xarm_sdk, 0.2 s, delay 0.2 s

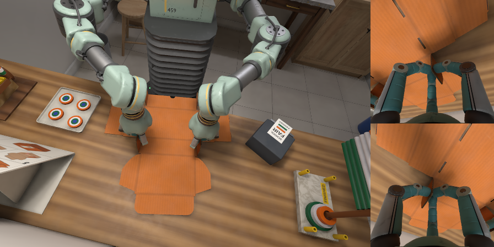R 621 -121 47, 0 0 -100, 1 100 0, 0, tips 0 -11 131, 5 4 132, -5 4 132. L 623 85 48, 0 0 -100, 1 100 0, 0, tips 0 11 132, 5 -4 131, -5 -4 132. Base. Camera 892 -20 633, -49 8 -87, -2 99 11
right.set_servo_cartesian([620.8, -121.4, 46.8, 179.9, 0.0, 179.5])
right.set_gripper_position(0)
right.move_thumb(0.0, -11.0, 131.4)
right.move_index(5.3, 3.9, 132.0)
right.move_middle(-4.9, 4.0, 131.8)
left.set_servo_cartesian([623.0, 84.9, 47.5, -180.0, 0.0, 179.6])
left.set_gripper_position(1)
left.move_thumb(0.0, 10.6, 131.7)
left.move_index(5.1, -4.3, 131.4)
left.move_middle(-5.4, -4.3, 131.6)
base.move(0.0, 0.0, 0.0)

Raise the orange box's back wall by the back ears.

right.set_servo_cartesian([622.5, -121.5, 45.5, 180.1, 0.0, 179.4])
right.set_gripper_position(73)
right.move_thumb(0.0, 4.2, 118.9)
right.move_index(-16.6, -10.1, 108.6)
right.move_middle(16.5, -8.9, 107.7)
left.set_servo_cartesian([624.4, 86.2, 46.0, -180.2, -0.1, 179.7])
left.set_gripper_position(70)
left.move_thumb(0.0, -5.6, 118.3)
left.move_index(-15.2, 9.3, 108.8)
left.move_middle(15.2, 9.3, 108.8)
base.move(-52.3, 78.9, -8.6)
